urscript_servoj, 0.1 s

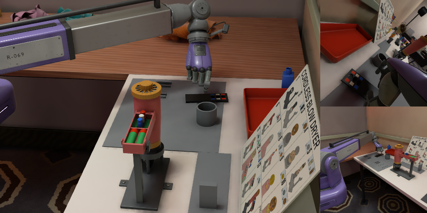R joints -43 91 280 -33 -104 109, 658 424 46, -1 3 -100, 34 -94 -3, 28, tips 15 16 108, 16 81 107, 7 36 86, -8 31 78, -18 33 71. Torso joints 498. Base. Camera 1036 -975 795, -31 82 -49, 94 33 -4
servoj([-0.7455, 1.5935, 0.280, -0.5751, -1.8174, 1.8944])
rq_move(179)
set_thumb([0.015, 0.016, 0.108])
set_index([0.016, 0.081, 0.107])
set_middle([0.007, 0.036, 0.086])
set_ring([-0.008, 0.031, 0.078])
set_little([-0.018, 0.033, 0.071])
set_torso([0.498])
set_base([0.000, 0.000, 0.0000])

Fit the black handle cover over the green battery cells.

servoj([-0.7485, 1.5910, 0.283, -0.5666, -1.8212, 1.9161])
rq_move(178)
set_thumb([0.015, 0.015, 0.108])
set_base([0.000, 0.000, 0.0001])
